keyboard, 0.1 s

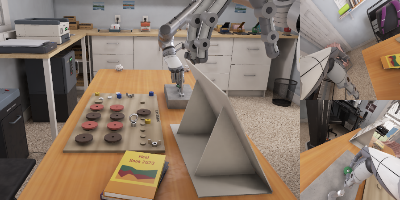R 146 380 1258, 14 99 3, 20 0 -98, 11, tips 16 32 123, 18 70 124, 7 48 73, -11 45 65. L 119 65 392, 0 100 0, 96 0 28, 104, tips 9 10 133, 25 -112 135, 6 -113 135, -11 -113 131. Base. Camera 453, 1 34 94, 100 -2 0

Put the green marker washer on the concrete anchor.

R> f3 x11
